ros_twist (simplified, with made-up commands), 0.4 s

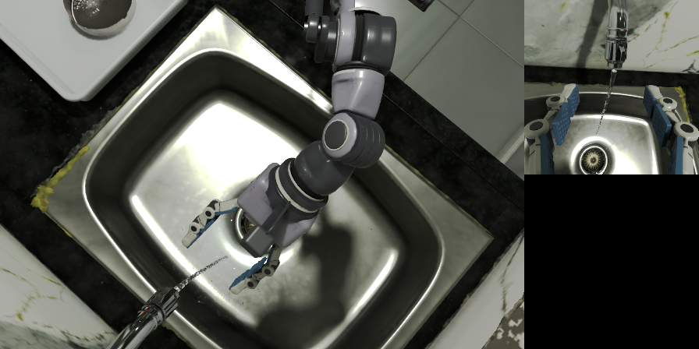R 617 272 1265, 78 -14 -61, -6 -99 15, 70. Camera 573 312 1965, -10 -10 -99, -65 76 -1

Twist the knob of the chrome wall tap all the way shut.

twist: {linear: {x: 0.011, y: -0.001, z: -0.001}, angular: {x: 0.06, y: -0.01, z: -0.06}}
gripper: {position: 0.069}
